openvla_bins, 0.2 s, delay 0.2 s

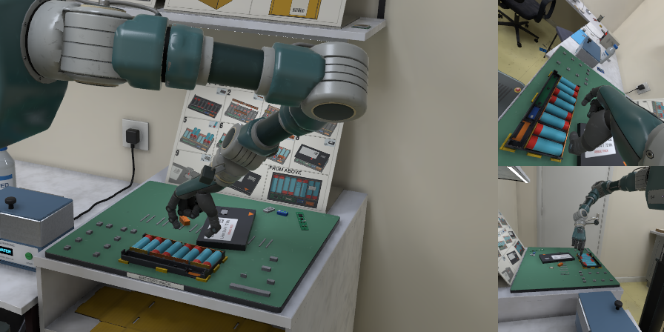R -113 128 1425, -4 93 37, -87 -21 44, 39, tips 16 10 117, 15 86 121, 6 44 74, -10 40 66, -21 39 60. Base. Camera 677, 4 -94 -34

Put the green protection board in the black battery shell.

167 121 152 126 167 144 65 129 127 128 128 127 128 128 128 128 128 128 128 128 128 128 128 128 128
